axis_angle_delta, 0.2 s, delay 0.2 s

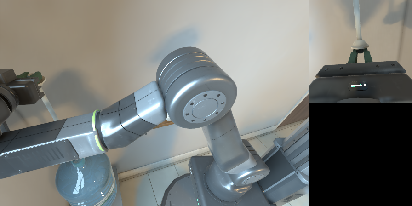R 701 -136 1220, 11 -97 -22, 99 11 0, 18. Base. Camera 402 235 1465, -8 -74 -67, -100 5 6

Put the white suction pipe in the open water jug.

position: 0.1 0.0 -9.7; rotation: 0.76 0.62 -0.19 0.2; gripper: 0.0
base: 0.0 0.0 0.0
